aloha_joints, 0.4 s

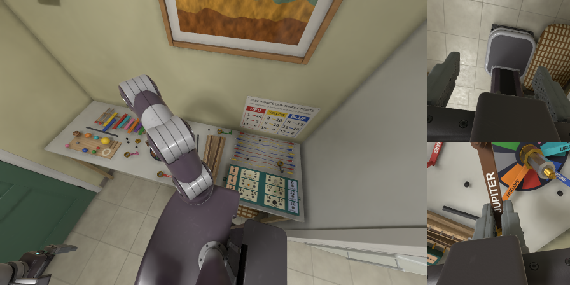R joints 38 22 46 78 0 34 -86, 377 -436 231, -1 0 -100, 75 -66 0, 13. L joints -5 20 19 107 0 35 5, 424 159 312, 0 0 -100, 0 -100 0, 94. Torso joints 842. Base. Head -75 58. Camera -39 -68 923, 14 -51 -85, -97 -26 0
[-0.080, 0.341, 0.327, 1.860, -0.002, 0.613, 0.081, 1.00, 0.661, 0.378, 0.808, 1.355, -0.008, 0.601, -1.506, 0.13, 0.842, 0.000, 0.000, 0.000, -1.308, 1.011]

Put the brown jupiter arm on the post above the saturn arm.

[-0.079, 0.341, 0.327, 1.861, 0.000, 0.613, 0.079, 1.00, 0.635, 0.392, 0.791, 1.335, 0.002, 0.619, -1.544, 0.00, 0.842, 0.000, 0.000, 0.000, -1.307, 1.011]
